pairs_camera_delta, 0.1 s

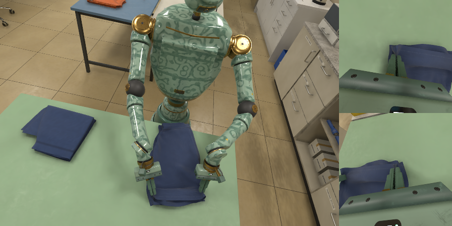R -73 343 909, 21 97 16, -97 23 -13, 2. L 149 349 954, -23 90 37, -97 -16 -20, 3. Base. Camera 1756, 14 -66 -74

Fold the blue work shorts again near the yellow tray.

R: position x=-3 y=+0 z=-1 rotation rx=+0.1 ry=-0.3 rz=+0.5 grip=-2 | L: position x=+4 y=+1 z=+1 rotation rx=+0.0 ry=+0.3 rz=-0.5 grip=-3 | base forward=+0 left=+0 turn_left=+0.0
